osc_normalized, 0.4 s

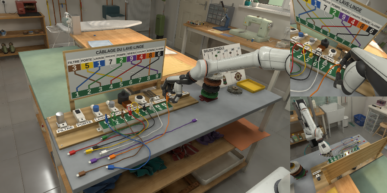R 753 105 95, 5 21 -98, 100 -2 5, 2, tips 23 49 154, 26 81 157, 9 64 89, -14 61 80, -31 60 72. Base. Camera -19 811 727, 70 -50 -51, -55 -83 6

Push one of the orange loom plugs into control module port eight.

[0.141, 0.045, -0.040, 0.002, 0.005, 0.000, 1.00, 0.000, 0.000, 0.000, 0.000, 0.000, 0.000, 0.000, 0.000, 0.000, 0.000, 0.000, 0.000, 0.000, 0.000, 0.000, 0.000, 0.000, 0.000]
